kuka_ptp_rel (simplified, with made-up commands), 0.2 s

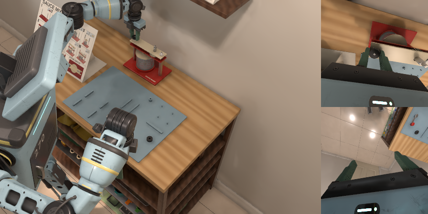R joints 110 25 -69 94 -77 115 -106, 418 -112 398, 0 1 -100, 0 100 1, 110. L joints 31 92 -28 60 94 -86 -152, 282 767 179, 1 0 -100, 85 -53 0, 28. Torso joints 515. Base. Camera 582 -729 1450, -6 63 -77, 99 15 5

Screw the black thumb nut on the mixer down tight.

L: PTP_REL {A1 0.02, A2 -0.04, A3 0.03, A4 -0.04, A5 -0.03, A6 -0.04, A7 -0.60}
L: GRIP(19.2)
